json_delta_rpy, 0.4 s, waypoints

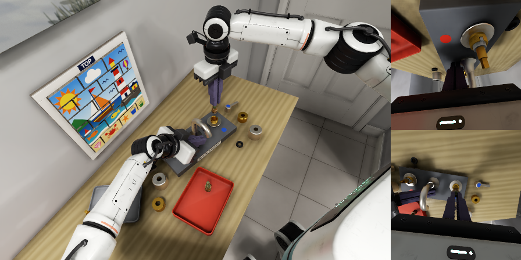R 572 -16 145, 1 0 -100, 14 -99 0, 6. L 524 76 45, 18 -70 -69, 97 24 2, 2. Base. Camera 174 281 660, 52 -28 -81, -54 -84 -6

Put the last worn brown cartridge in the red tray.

{"right": {"position": {"x": -52.2, "y": 30.9, "z": 43.3}, "rotation": {"roll": -0.3, "pitch": 0.4, "yaw": 12.2}, "grip": 0.00}, "left": {"position": {"x": -5.1, "y": 11.1, "z": 18.8}, "rotation": {"roll": 2.5, "pitch": 2.3, "yaw": 0.3}, "grip": 0.05}}
